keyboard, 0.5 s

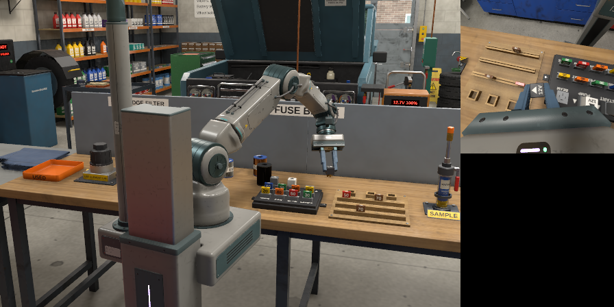R 347 504 1633, 1 80 -60, -100 0 -2, 27. Base. Camera 615, 0 27 96, 100 0 0

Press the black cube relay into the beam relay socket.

> a29 f1 w6 q39 j1 x27
